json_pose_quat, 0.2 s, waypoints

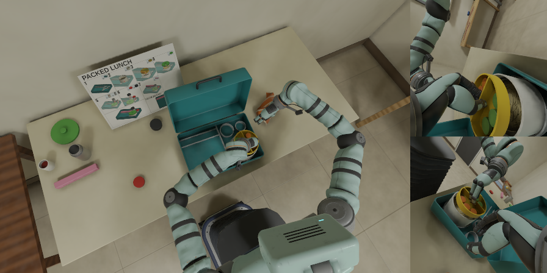R 541 -278 911, 0 0 -100, 0 100 0, 24, tips 13 21 105, 17 57 106, 3 58 105. L 484 -165 892, 36 -9 -93, 11 99 -5, 0, tips 13 -34 103, 17 -44 105, 4 -44 105. Base. Camera 327 171 1823, 27 -18 -95, -44 -90 5
{"right": {"position": [0.541, -0.278, 0.911], "rotation": [0.000, 0.000, 1.000, 0.001], "gripper": 0.024, "thumb": [0.013, 0.021, 0.105], "index": [0.017, 0.057, 0.106], "middle": [0.003, 0.058, 0.105]}, "left": {"position": [0.484, -0.165, 0.892], "rotation": [0.186, 0.051, 0.981, -0.036], "gripper": 0.000, "thumb": [0.013, -0.034, 0.103], "index": [0.017, -0.044, 0.105], "middle": [0.004, -0.044, 0.105]}, "base": [0.000, 0.000, 0.000]}

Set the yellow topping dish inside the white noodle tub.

{"right": {"position": [0.541, -0.277, 0.911], "rotation": [0.000, -0.001, 1.000, 0.000]}, "left": {"position": [0.484, -0.164, 0.892], "thumb": [0.014, -0.061, 0.088], "index": [0.016, -0.023, 0.094], "middle": [0.004, -0.033, 0.099]}}
